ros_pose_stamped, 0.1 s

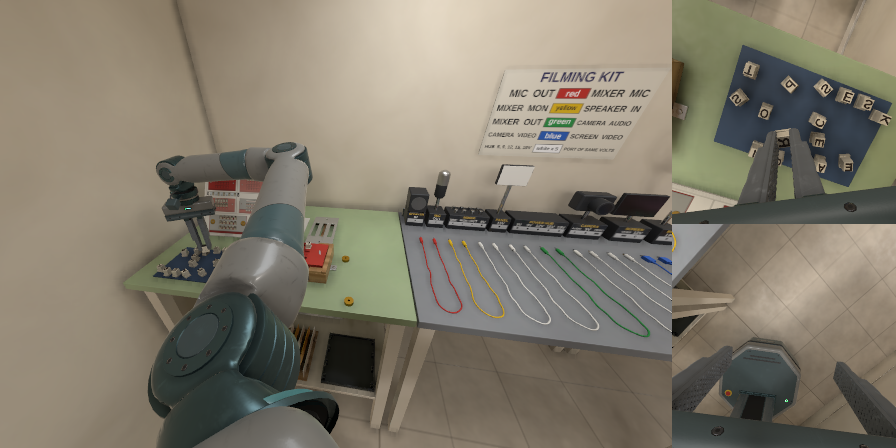R 514 -95 257, 0 0 -100, 0 -100 0, 128. L 22 835 77, 0 0 -100, -99 17 0, 15. Base. Head 60 31. Camera 99 81 527, 43 74 -51, 86 -50 0
right_pose: {position: {x: 0.5135, y: -0.0953, z: 0.2573}, orientation: {x: 1.000, y: 0.000, z: -0.001, w: 0.001}}
right_gripper: {position: 0.1280}
left_pose: {position: {x: 0.0219, y: 0.8352, z: 0.0770}, orientation: {x: -0.644, y: 0.765, z: -0.001, w: 0.001}}
left_gripper: {position: 0.0147}
base: {forward: 0.0000, left: 0.0000, turn_left: 0.000}
head: {pan: 1.045, tilt: 0.535}

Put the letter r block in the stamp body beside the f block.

right_pose: {position: {x: 0.5134, y: -0.0954, z: 0.2574}, orientation: {x: 1.000, y: 0.000, z: 0.000, w: 0.000}}
left_pose: {position: {x: 0.0675, y: 0.8137, z: 0.1087}, orientation: {x: -0.516, y: 0.856, z: -0.001, w: 0.000}}
left_gripper: {position: 0.0000}
